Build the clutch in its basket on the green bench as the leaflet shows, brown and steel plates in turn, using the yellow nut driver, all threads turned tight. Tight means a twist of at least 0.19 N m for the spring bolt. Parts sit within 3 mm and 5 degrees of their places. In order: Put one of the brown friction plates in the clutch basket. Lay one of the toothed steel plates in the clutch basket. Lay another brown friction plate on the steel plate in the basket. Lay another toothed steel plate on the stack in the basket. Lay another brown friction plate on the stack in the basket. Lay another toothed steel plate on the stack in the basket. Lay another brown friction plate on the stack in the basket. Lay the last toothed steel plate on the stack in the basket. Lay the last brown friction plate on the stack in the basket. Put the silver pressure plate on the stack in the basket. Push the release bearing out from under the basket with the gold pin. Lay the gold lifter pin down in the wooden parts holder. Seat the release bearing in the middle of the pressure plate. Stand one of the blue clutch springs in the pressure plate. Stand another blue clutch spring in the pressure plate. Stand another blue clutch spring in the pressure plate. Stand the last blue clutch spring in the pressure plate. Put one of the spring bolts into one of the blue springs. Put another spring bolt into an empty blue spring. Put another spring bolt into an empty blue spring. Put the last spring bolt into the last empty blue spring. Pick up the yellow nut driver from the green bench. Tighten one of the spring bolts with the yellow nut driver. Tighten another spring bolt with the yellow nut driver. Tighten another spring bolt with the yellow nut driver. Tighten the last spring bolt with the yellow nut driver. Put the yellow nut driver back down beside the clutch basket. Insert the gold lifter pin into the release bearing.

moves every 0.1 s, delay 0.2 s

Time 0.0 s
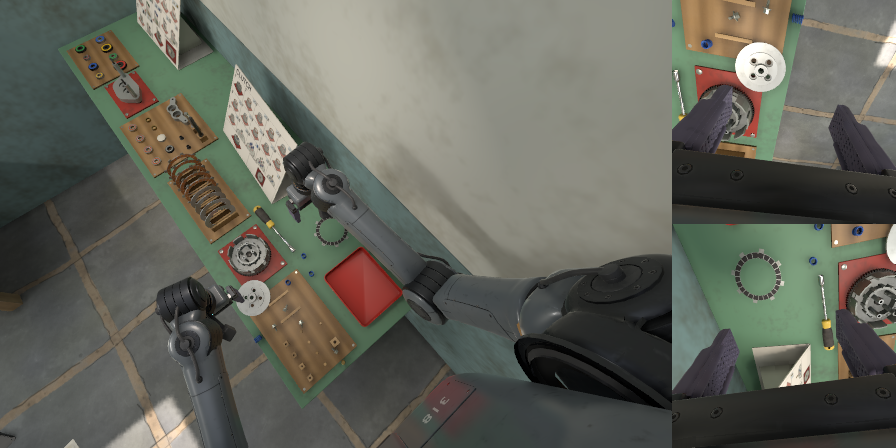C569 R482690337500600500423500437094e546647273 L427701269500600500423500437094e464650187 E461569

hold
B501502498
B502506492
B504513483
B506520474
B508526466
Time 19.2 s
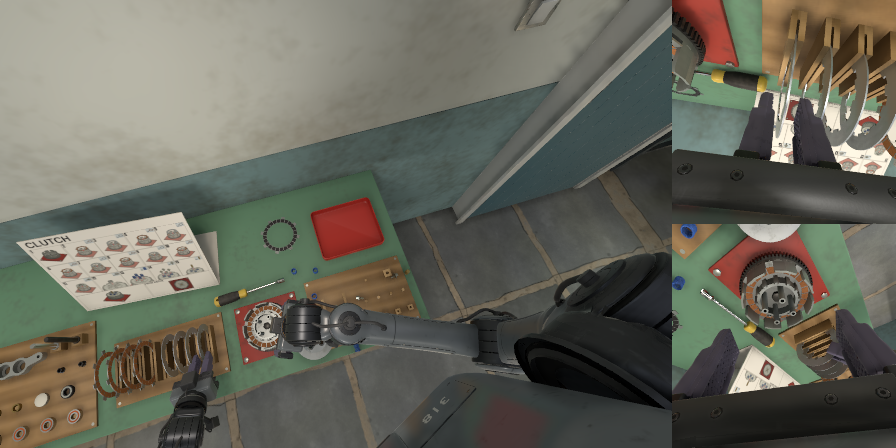C569 R465699251466594499489495401094e574649243 L406727235480571568404500471022e447637129 E461569

hold
hold
hold
hold
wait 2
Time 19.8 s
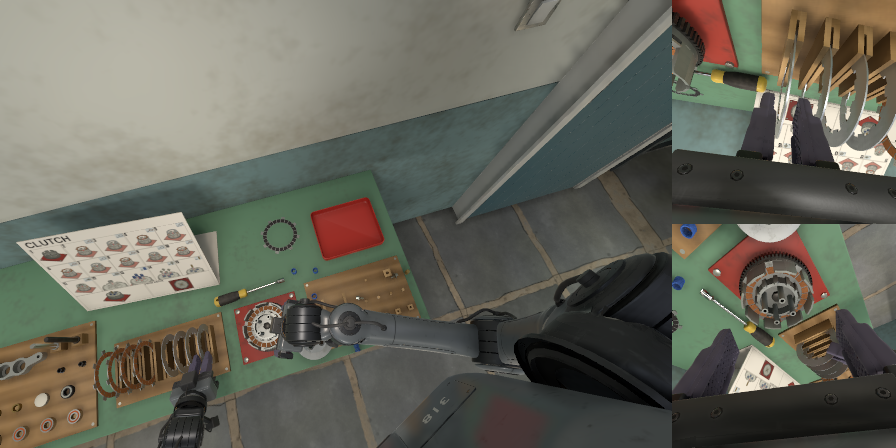C569 R465699251466594499489495401094e574649243 L406727235480571568404500471005e447637129 E461569

hold
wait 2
L501490500
L501479500
L504469501
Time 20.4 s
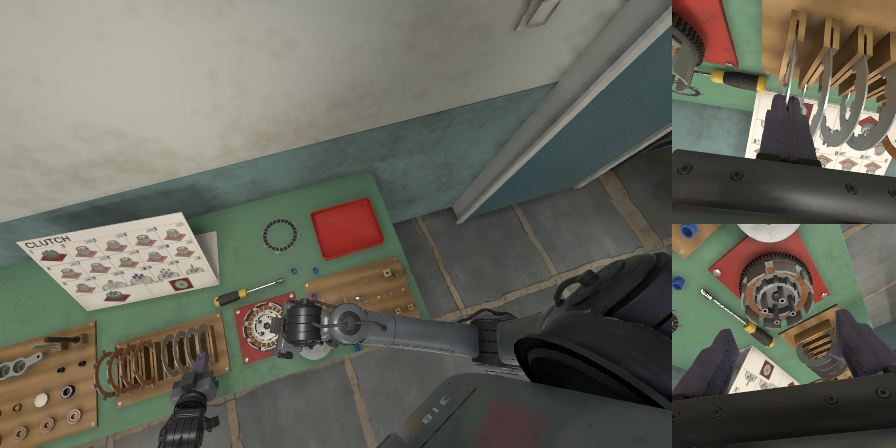C569 R465699251466594499489495401094e574649243 L406727235480571568404500471001e447637129 E461569

L510462502501499499500
L521462503505497497500
L528467502511493494500
L528472498518489488500
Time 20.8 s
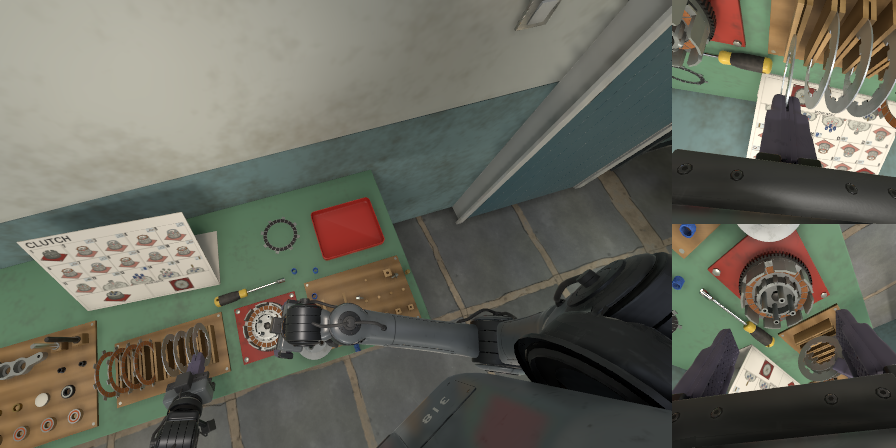C569 R465699251466594499489495401094e574649243 L410713235479570568405501470001e448632121 E461569

L525476494523486484500
L523482493525485481500
L524487496524485479500
L524493500523486477500
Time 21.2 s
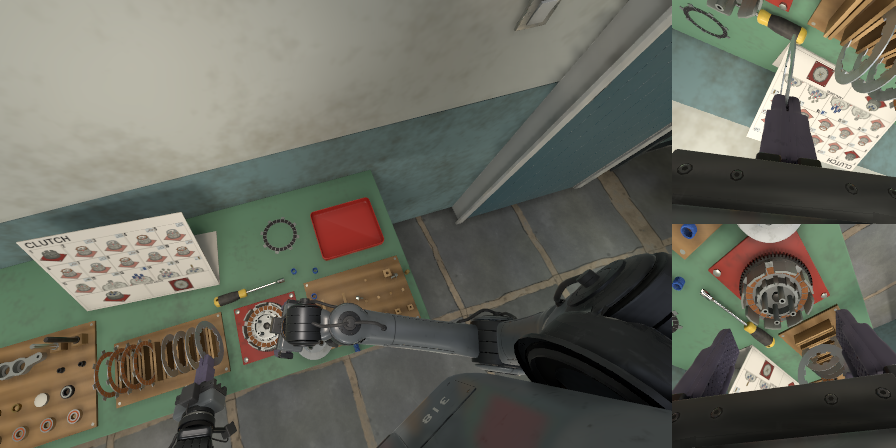C569 R465699251466594499489495401094e574649242 L421701234478553582414529458001e463630113 E461569

L525498502522488475500
L526505505521489474500
L527511509519490473500
L528518514517490471500
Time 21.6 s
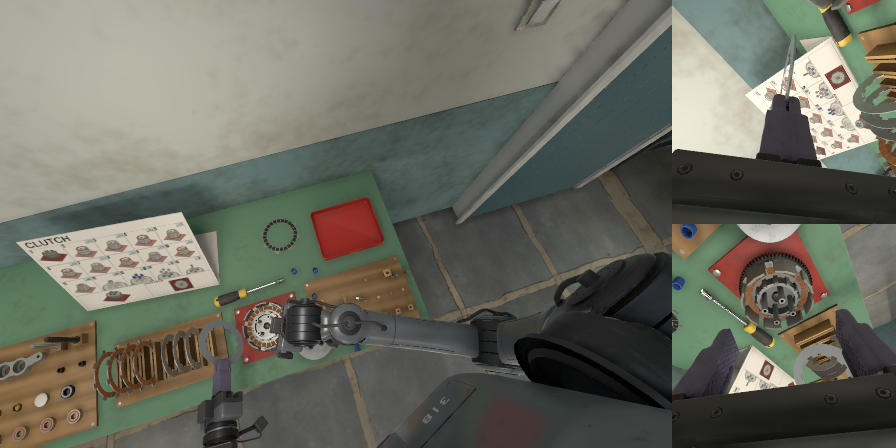C569 R465699251466594499489495401094e574649243 L432699234476532592442571460001e478631116 E461569

L527524517514491470500
L526531520512492471500
L523535520509492474500
L515531513505495484500
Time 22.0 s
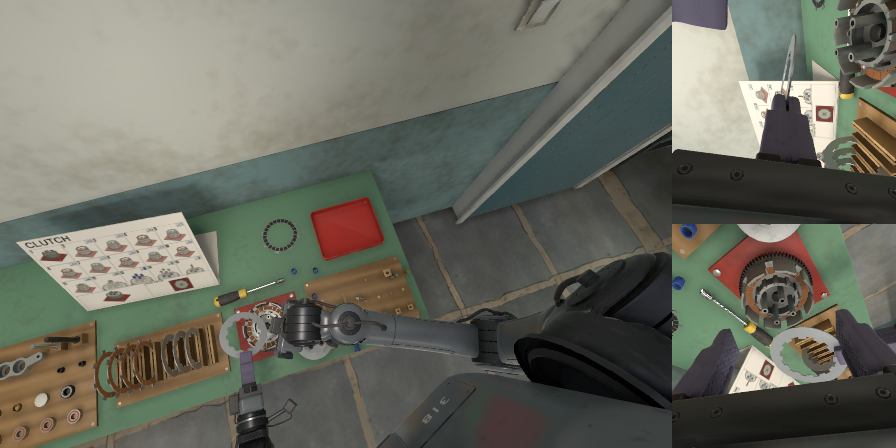C569 R465699251466594499489495401094e574649243 L444707240474521594485596475001e488638129 E461569

L506523505502498494500
L499512499500500499500
L499504499
hold
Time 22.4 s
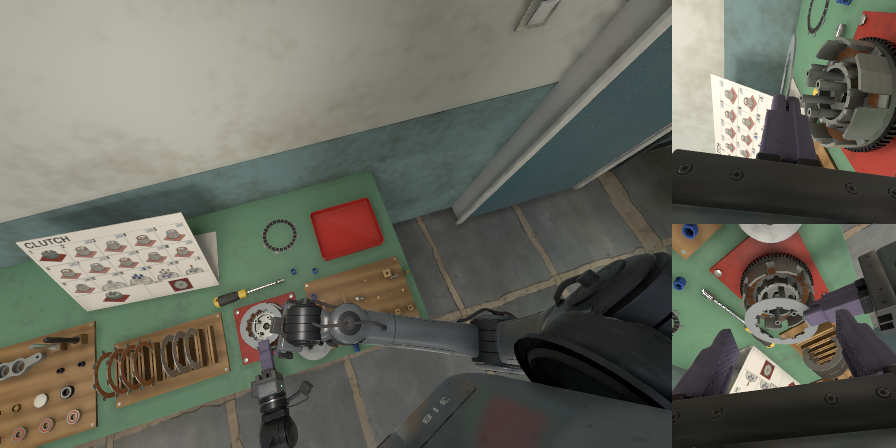C569 R465699251466594499489495401094e574649243 L449720245471519594506598482001e489642138 E461569

hold
L500504501
L500509500
L500514501
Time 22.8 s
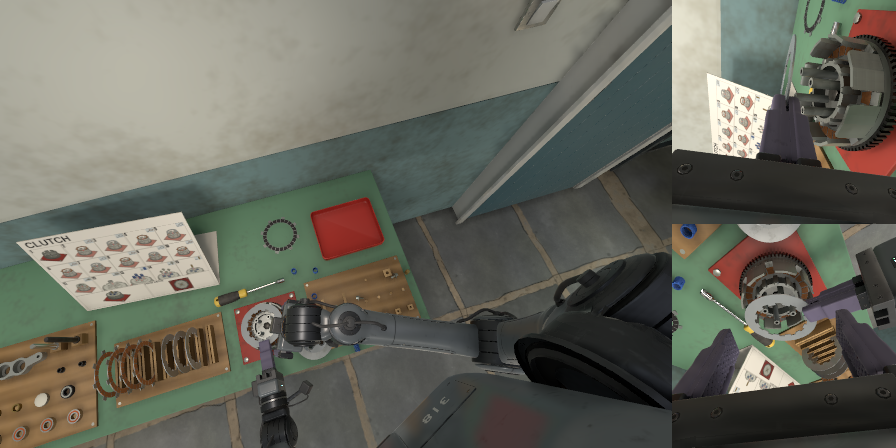C569 R465699251466594499489495401094e574649243 L450720245472520594506598481001e488642138 E461569

L500517501
L500516500
L499514500
L499510500
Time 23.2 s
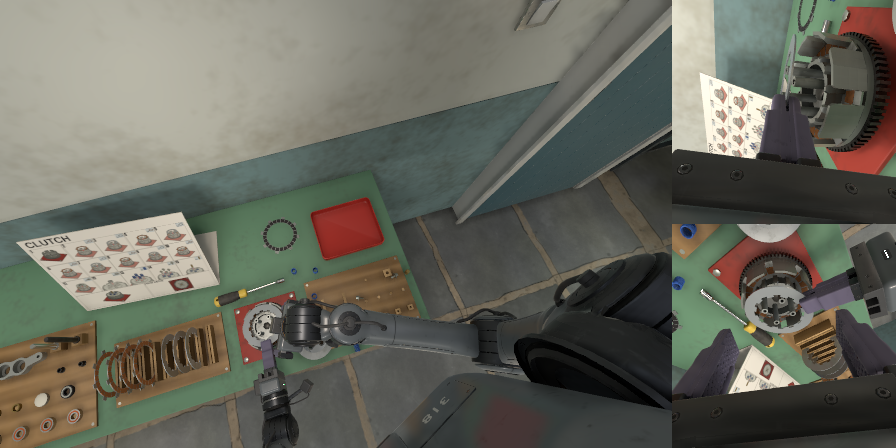C569 R465699251466594499489495401094e574649243 L450727245472520594506598481001e485644143 E461569

L500506500
L500503500
hold
hold
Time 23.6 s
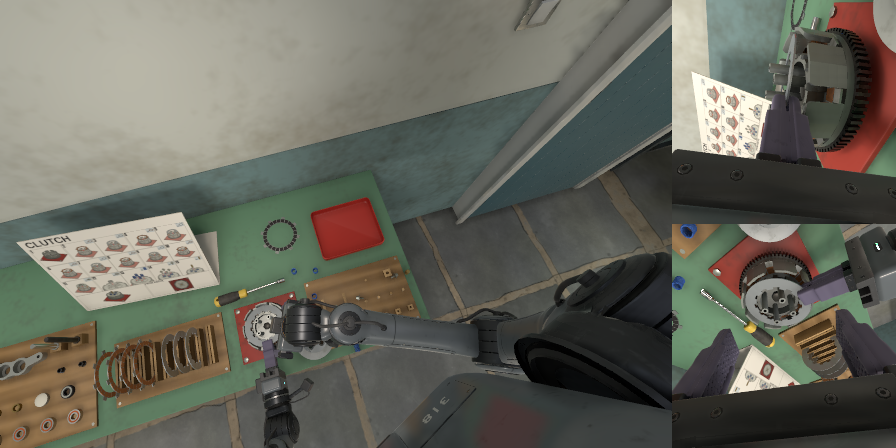C569 R465699251466594499489495401094e574649243 L449730245472520594506598481001e483645146 E461569

hold
L500500499500500500510
L500500500500500500507
L500500500
hold
L501501499
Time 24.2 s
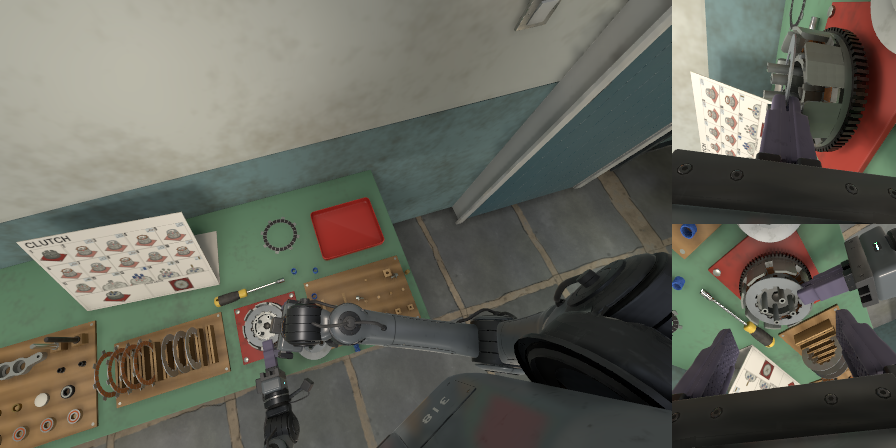C569 R465699251466594499489495401094e574649243 L449730245472519594506598481009e484645145 E461569

L501499496
L503498492
L504497488
L504493486
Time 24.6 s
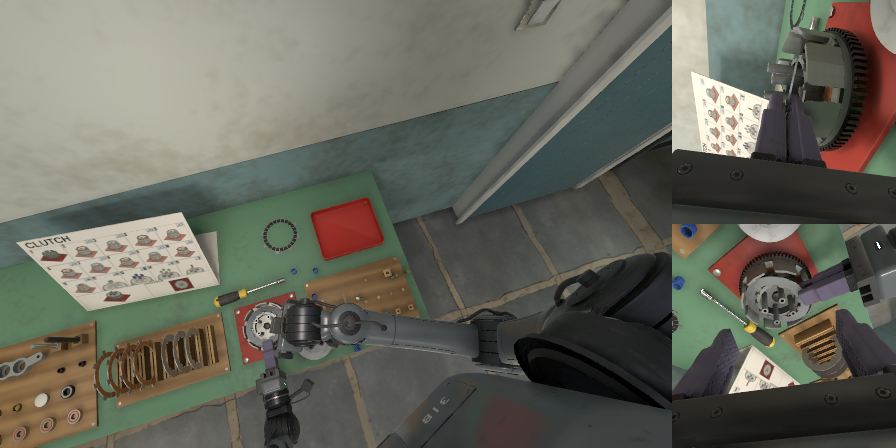C569 R465699251466594499489495401094e574649243 L450730244472520594506598481006e484645144 E461569

L504487484
L495483481496500504500
L480483479490500511500
L464484478484502517516
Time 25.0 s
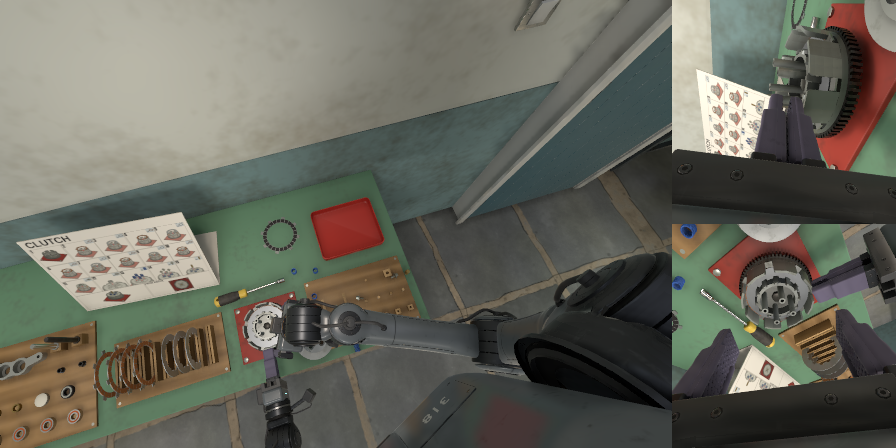C569 R465699251466594499489495401094e574649243 L451726237472521594505598480006e488641135 E461569

L452486478480505521500e482487468
L446489478478507522500e471489471
L444490479478509522500
L443490481478512522500
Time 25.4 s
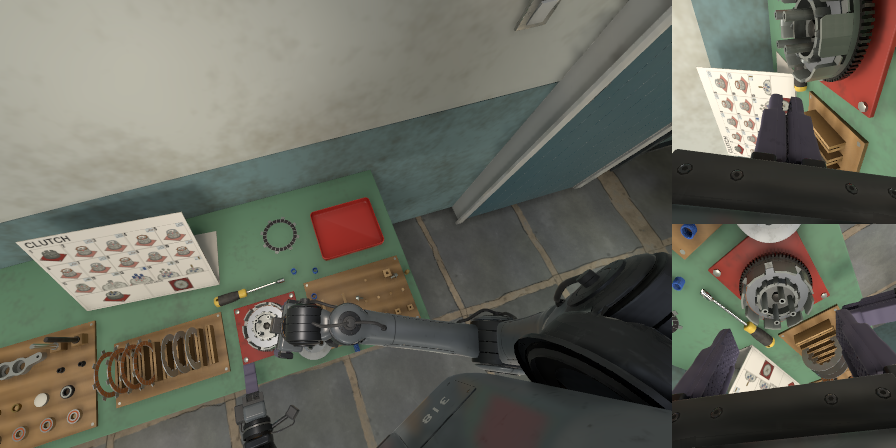C569 R465699251466594499489495401094e574649243 L434720227469536588478587456006e481635122 E461569

L443492482479515521500
L443493483480517520500
L444494485481518520500
L445495486482520519500
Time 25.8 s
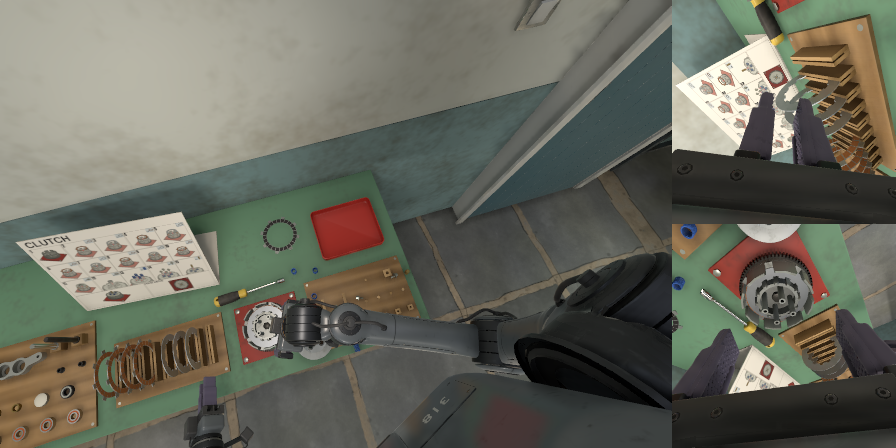C569 R465699251466594499489495401094e574649243 L409716219471553579443557441022e460630114 E461569

L445496487483521519500
L445496490485521518500
L448498492486522518500
L459502497489517514500
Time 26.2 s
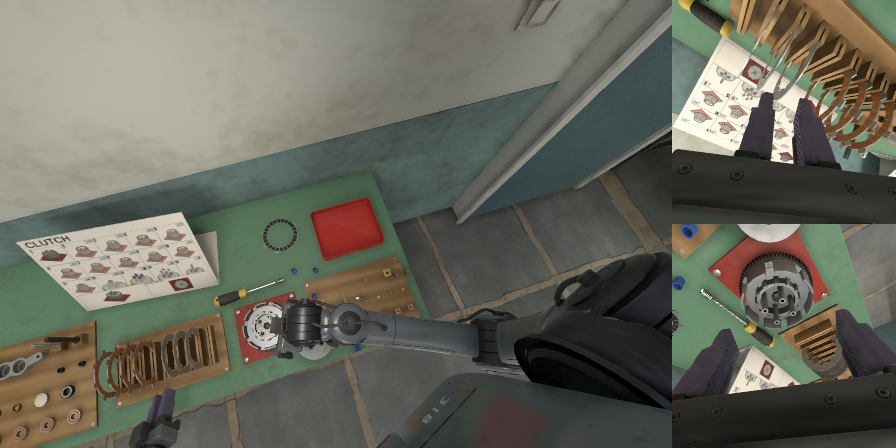C569 R465699251466594499489495401094e574649243 L385714213476565572414520453022e436623115 E461569

L476509505494509507500
L492511509498503502500
hold
hold
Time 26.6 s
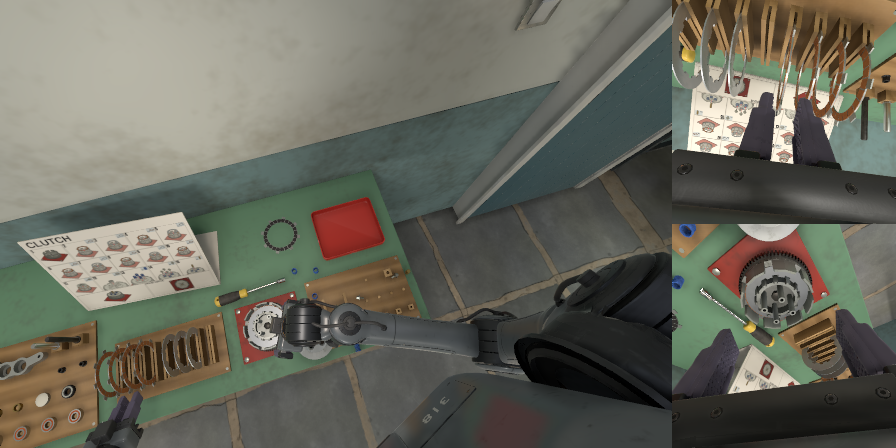C569 R465699251466594499489495401094e574649243 L370716213479571568404500471022e426622122 E461569

hold
hold
L499504504
L497508508
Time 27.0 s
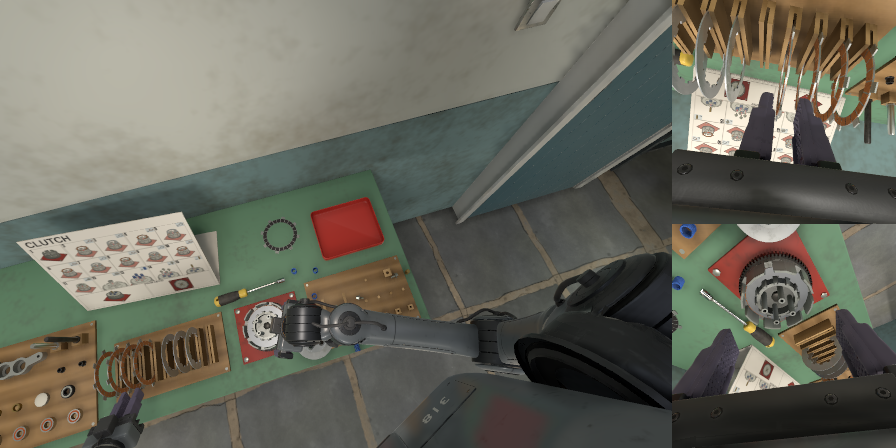C569 R465699251466594499489495401094e574649243 L370716214479571568404500471022e426622122 E461569

L496511513
L495513515500501500500
L496514514
L497512511
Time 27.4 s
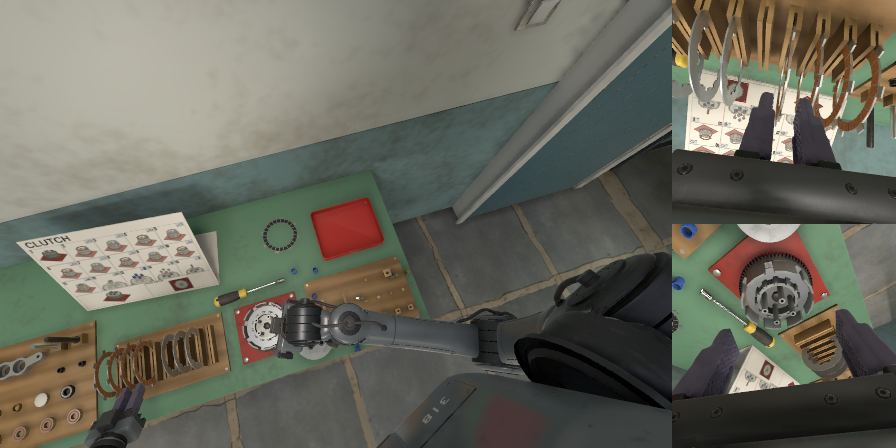C569 R465699251466594499489495401094e574649243 L368720218479571568404500471022e425626129 E461569

L498509508
L498506505
hold
hold
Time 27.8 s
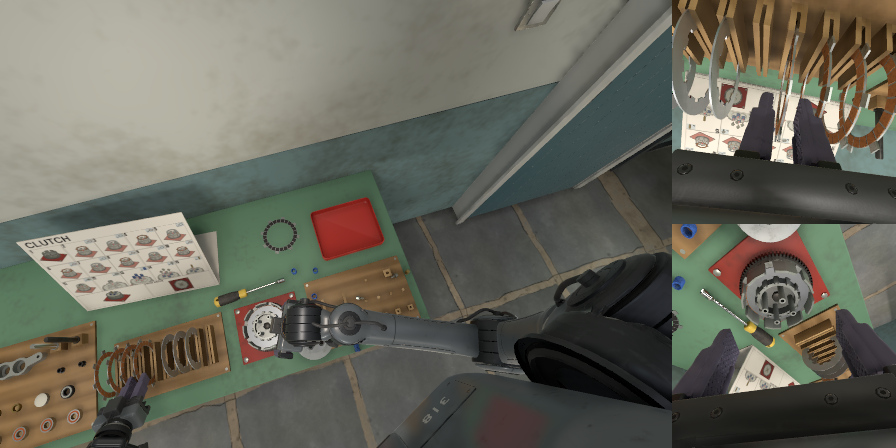C569 R465699251466594499489495401094e574649243 L367725223480571568404500471022e425629135 E461569

L500500500500500500478
hold
hold
hold
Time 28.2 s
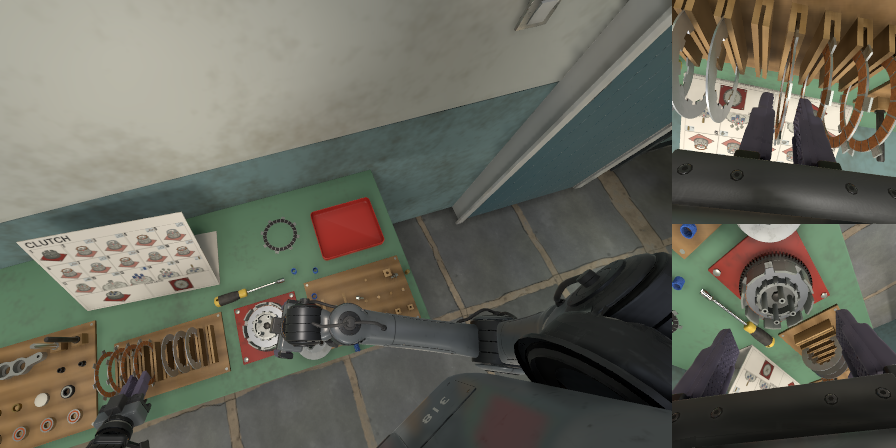C569 R465699251466594499489495401094e574649243 L367725223480571568404500471022e425629135 E461569

hold
hold
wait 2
L500490500
L500480499
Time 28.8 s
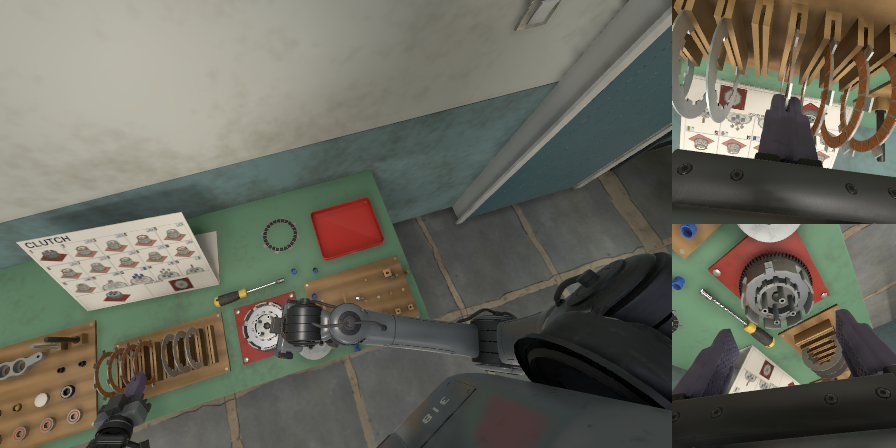C569 R465699251466594499489495401094e574649243 L367725223480571568404500471002e425629135 E461569

L500468497
L501458494
L504451489501499500500
L508450486502498500500
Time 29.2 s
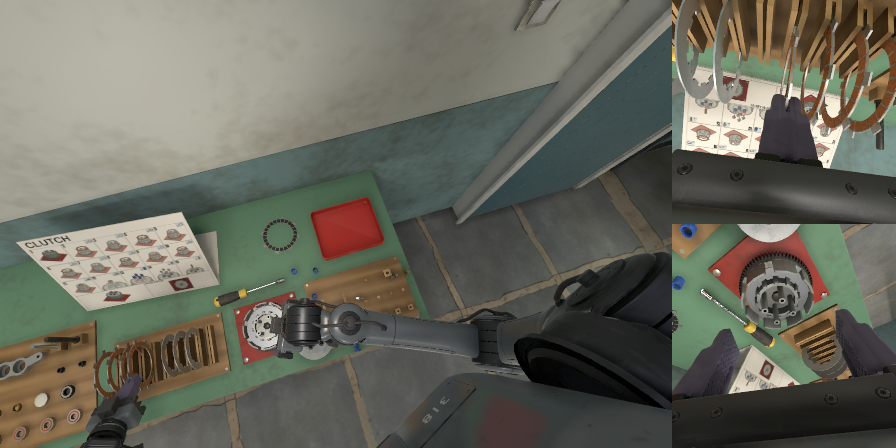C569 R465699251466594499489495401094e574649242 L367714222479571568404500471002e424623126 E461569

L515457490505492501500e511476466
L522466498510485501500
L532477507516479500500
L540486513521476499500
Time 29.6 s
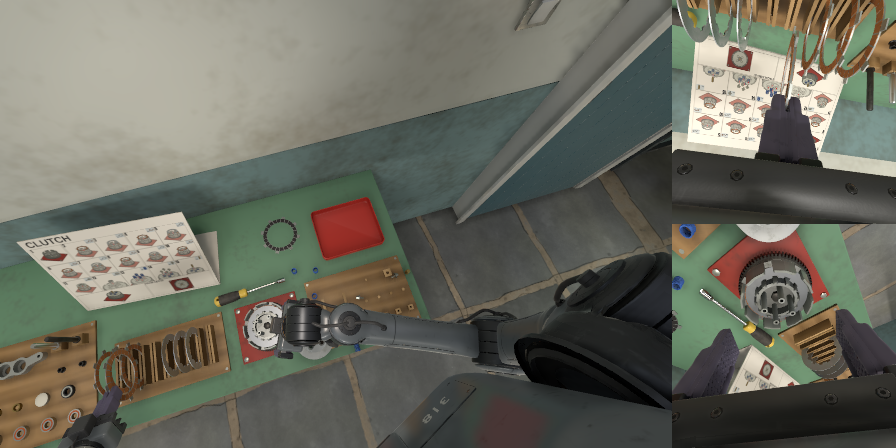C569 R465699251466594499489495401094e574649243 L372694218473567569407500463002e429613111 E461569

L546493516524477497500
L550499517527479493500
L553505519528484489500
L557510521528489485500
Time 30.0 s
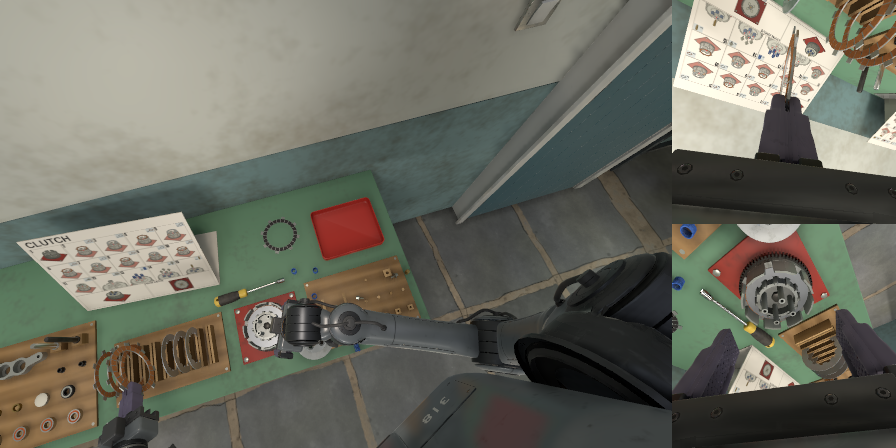C569 R465699251467594499489495401094e574649243 L390689223451546574425521438002e459627111 E461569

L557515521526493481500
L556520521525497477500
L554523520523500475500
L551525519520502473500
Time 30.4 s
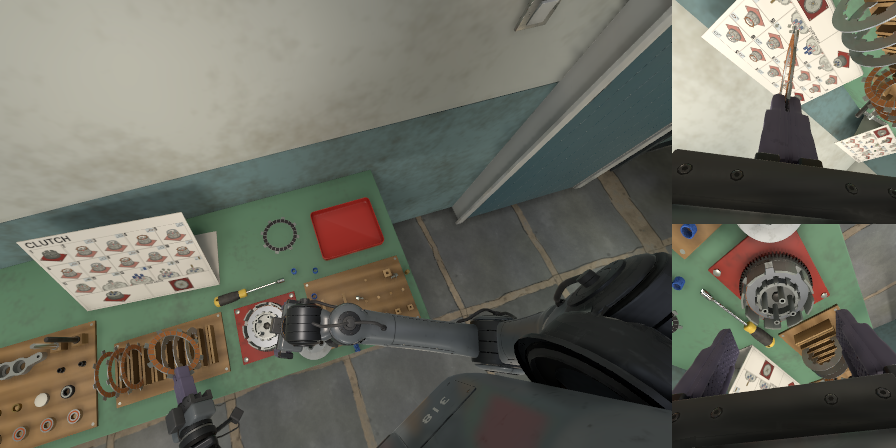C569 R465699251466594499489495401094e574649243 L414694232448528581445562444002e481634119 E461569

L549528518518503471500
L547530517516504471500
L543530516513504472500
L536530513510504475500
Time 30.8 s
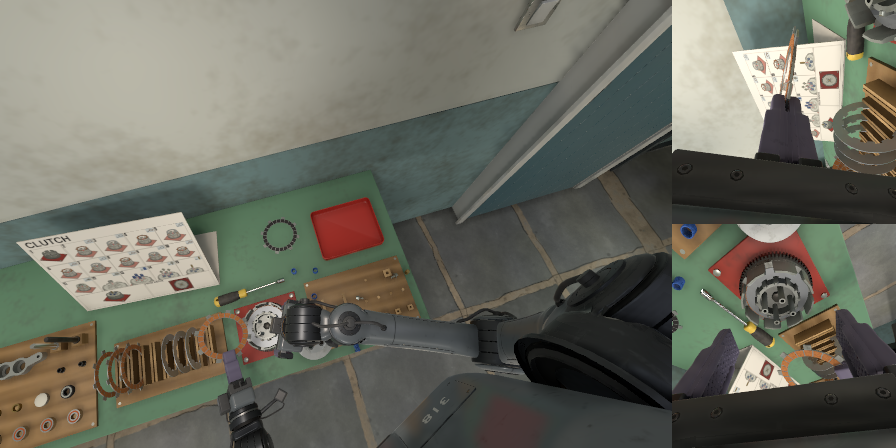C569 R465699251466594499489495401094e574649243 L437706240461521590478592469002e487637128 E461569

L521526508505503485500
L507521503501502494500
L501512500500501499500
hold
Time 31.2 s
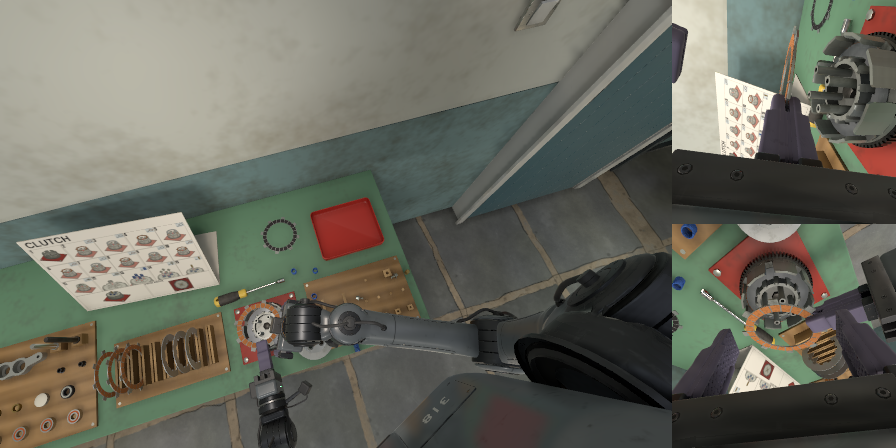C569 R465699251466594499489495401094e574649243 L449718245471520594506598481002e486641135 E461569

hold
hold
L499504500
L499510500
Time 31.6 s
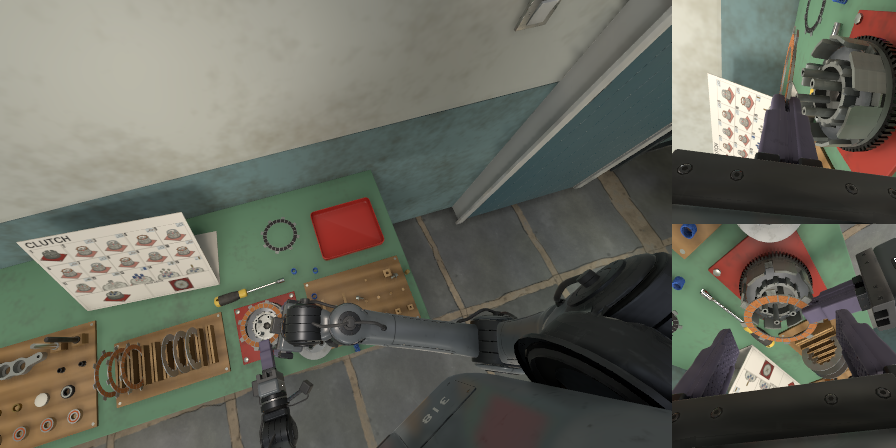C569 R465699251466594499489495401094e574649243 L450720245472520594506598481002e486642136 E461569

L499515500
L500517500
L500516500
L500514500
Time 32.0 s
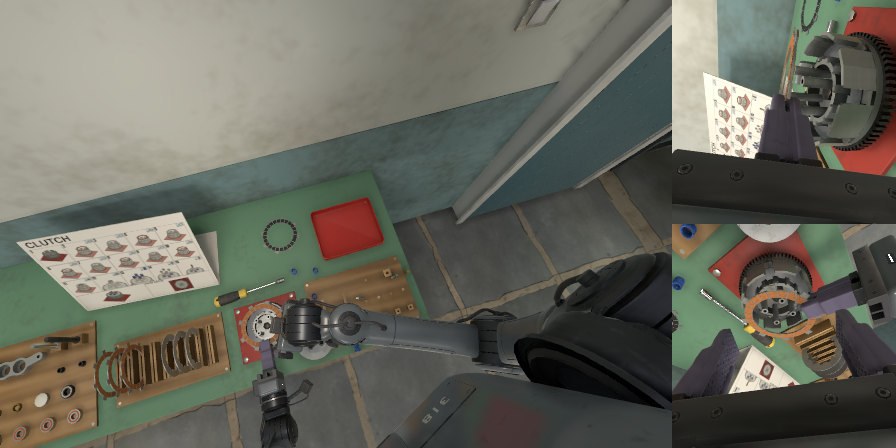C569 R465699251466594499489495401094e574649243 L449725245472520594506598481002e484644140 E461569

L500510500
L500507500
hold
hold
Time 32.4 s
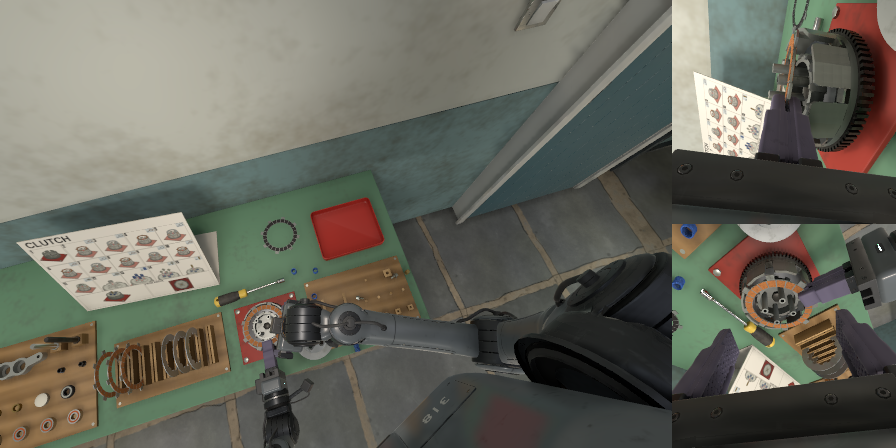C569 R465699251466594499489495401094e574649243 L449730245472520594506598481002e482645144 E461569

hold
L500501499500500500510
L500501499500500500507
L499500500
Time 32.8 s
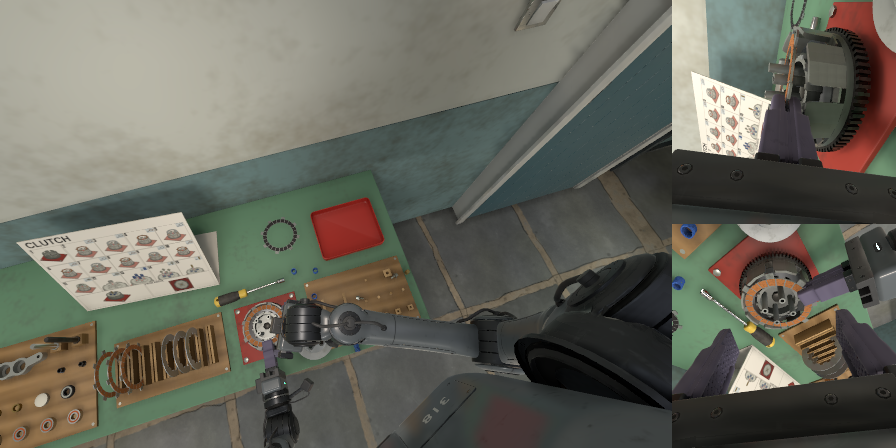C569 R465699251466594499489495401094e574649243 L449730245472520594506598481002e482645144 E461569

hold
L500502499
L501500498
L502499495
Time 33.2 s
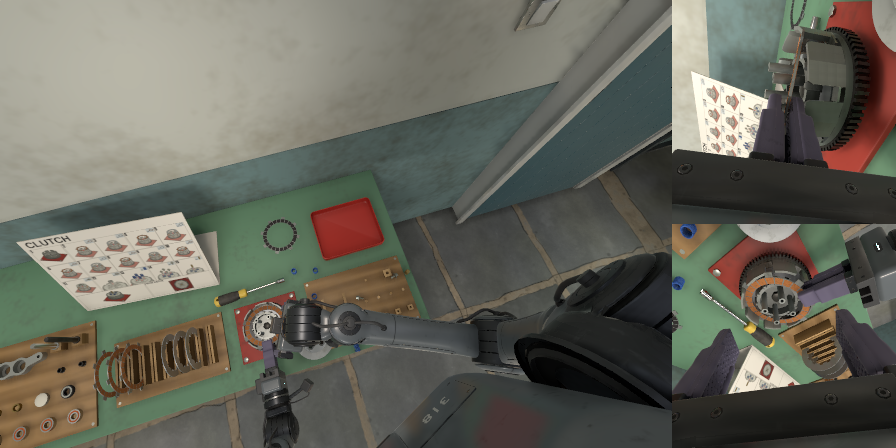C569 R465699251466594499489495401094e574649243 L449730245472520594506598481008e482645144 E461569

L503498491
L504496489
L503493491
L502489494
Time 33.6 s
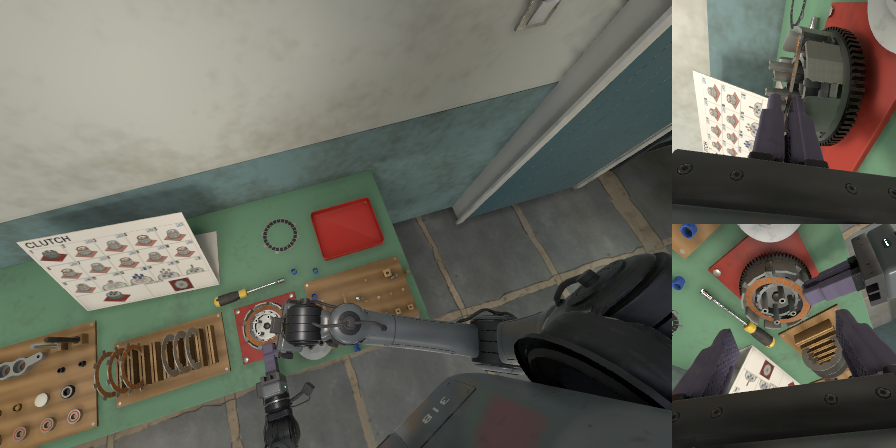C569 R465699251466594499489495401094e574649243 L450729241472520594506598481008e483644141 E461569

L500489497
L500491499
L500494500e499498494
hold
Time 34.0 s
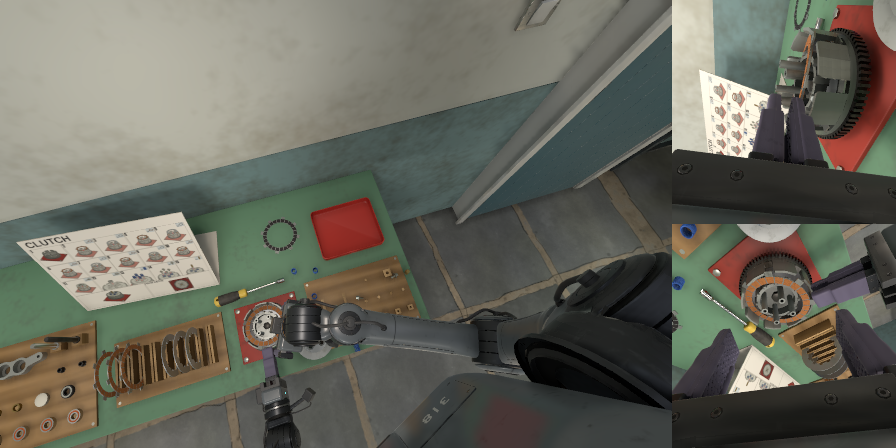C569 R465699251466594499489495401094e574649243 L451725240472520594506598481008e485642137 E461569

hold
L500500501
hold
hold
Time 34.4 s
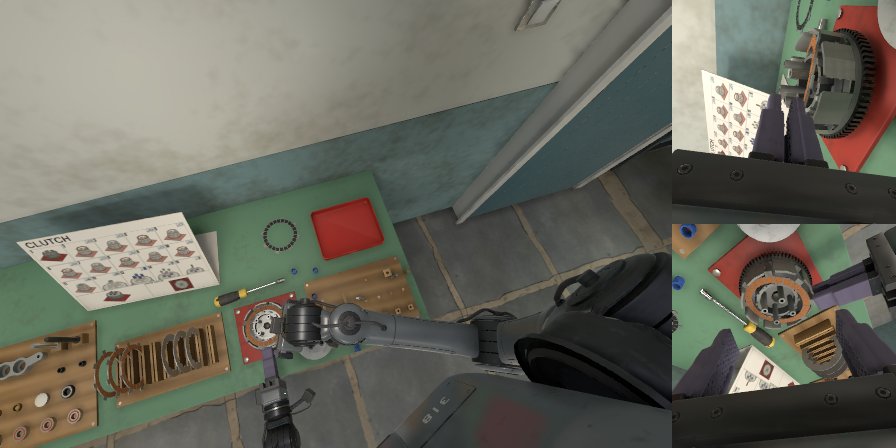C569 R465699251466594499489495401094e574649243 L451725240472520594506598481008e484642136 E461569

L499500504
L498501508
L497503511
L498506509
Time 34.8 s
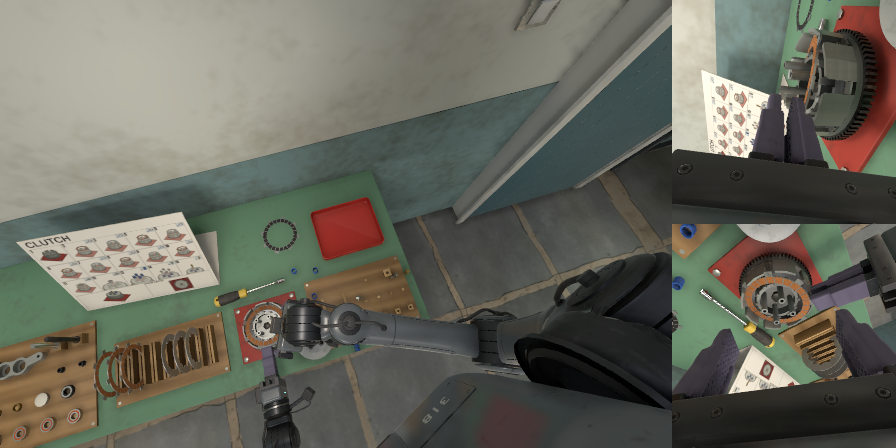C569 R465699251466594499489495401094e574649243 L450725241472520594506598481008e484642137 E461569

L498509505
L499511502
L500508500
L501504500
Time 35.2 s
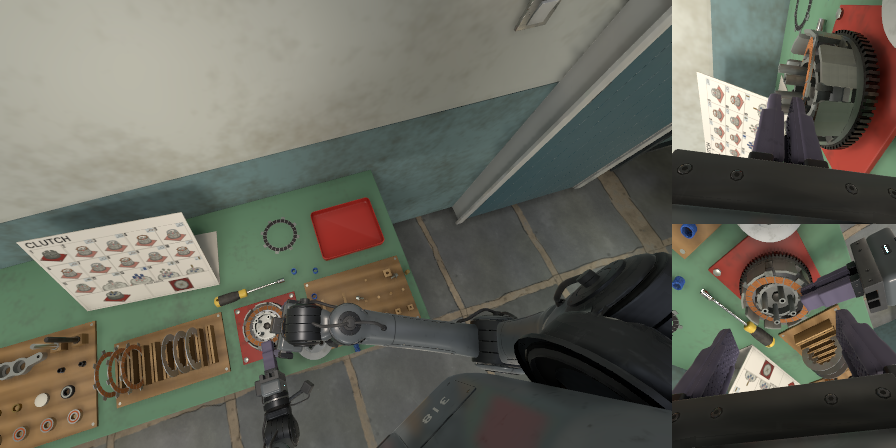C569 R465699251466594499489495401094e574649243 L450728244472520594506598481008e482644142 E461569

L501496497
L501489495
L502487493
L502487494
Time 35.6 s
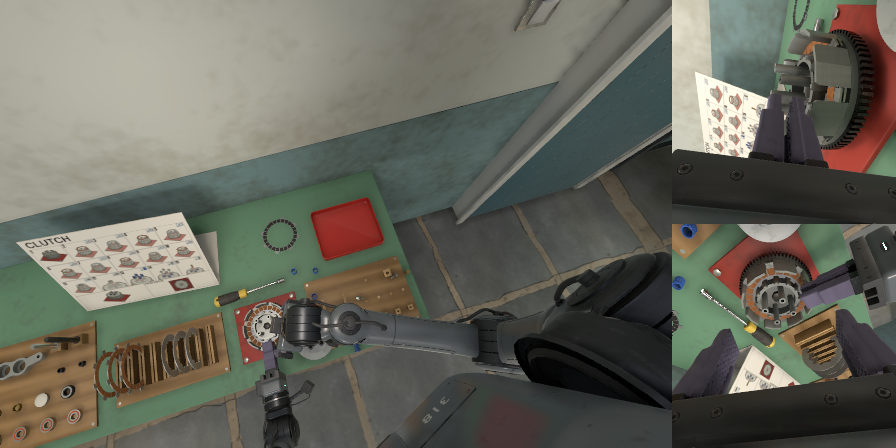C569 R465699251466594499489495401094e574649243 L450727243472520594506598481008e483644140 E461569

L501492497
hold
hold
L495497494496500506514
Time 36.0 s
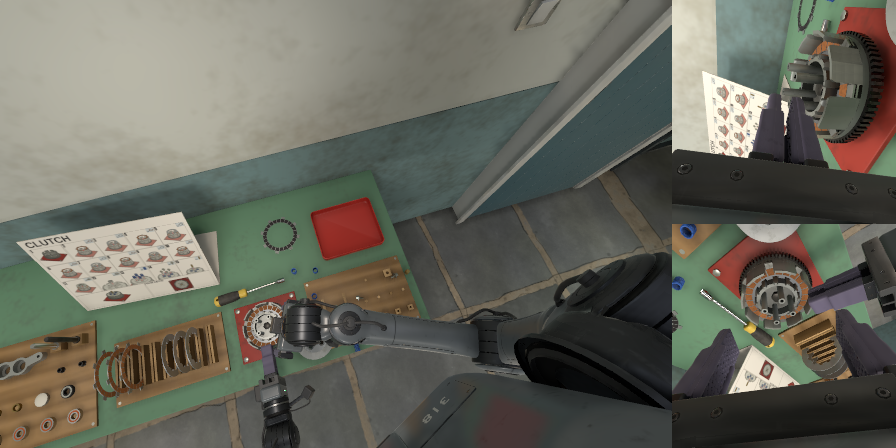C569 R465699251466594499489495401094e574649243 L451723241472520594506598481008e485642136 E461569

L488494487490500512500
L480492479484502518500
L473490475480505523500
L469489476478507524500
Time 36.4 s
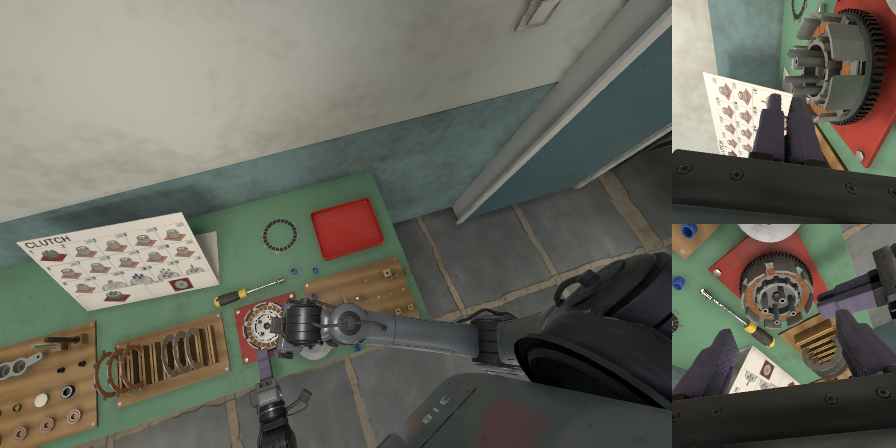C569 R465699251466594499489495401094e574649243 L446721236469528591489594467008e485639129 E461569

L468490478478509524500
L468492481478512523500
L466494484478514522500
L465495487479516521500e456488485
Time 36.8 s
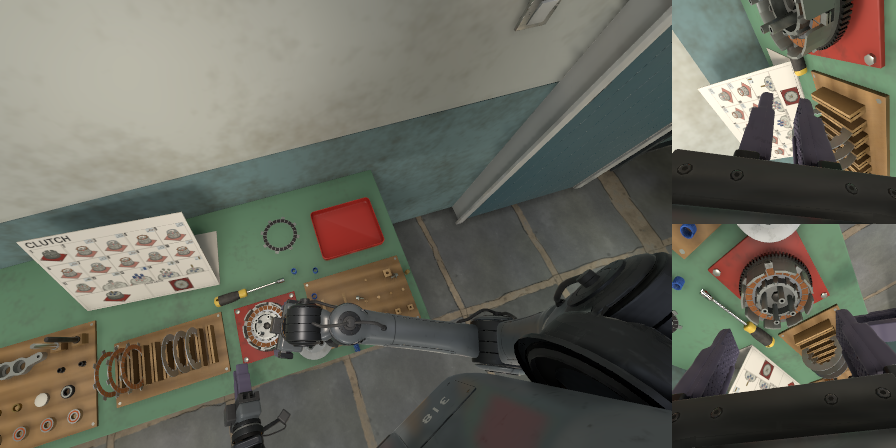C569 R465699251466594499489495401094e574649243 L432717226468546583452568444022e475633117 E461569

L465496490480519520500e451488488
L463497492481521519500e451488494
L463498494482521519500e451487499
L464500497484522518500e452487504
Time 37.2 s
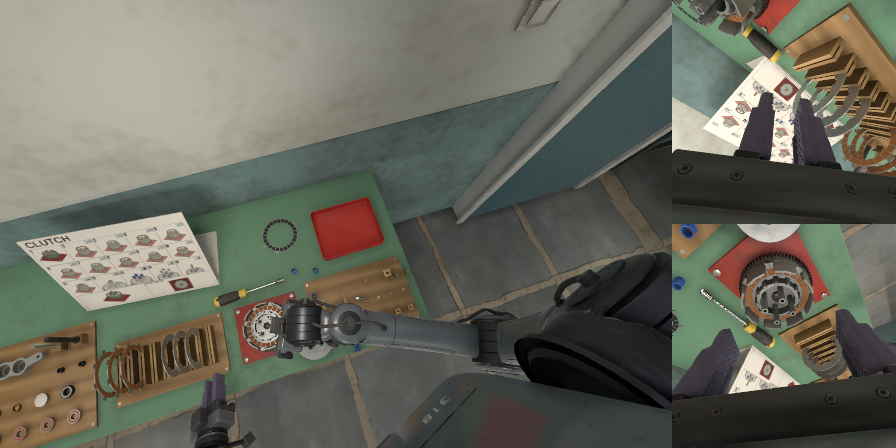C569 R465699251466594499489495401094e574649243 L416715222474561575421530447022e455627112 E461569

L466502500486521515500
L476507505490514510500
L488511510495506505500
L498509508499502501500
